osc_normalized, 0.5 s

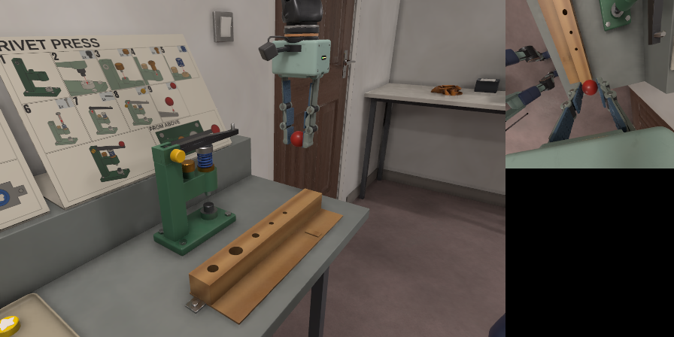R 511 -56 180, -1 0 -100, 100 -6 -1, 32. Base. Camera 222 540 375, 52 -77 -38, -83 -55 -1

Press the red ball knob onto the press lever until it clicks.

[0.549, 0.252, 0.363, 0.006, -0.006, 0.010, 0.70, 0.000, 0.000, 0.000]
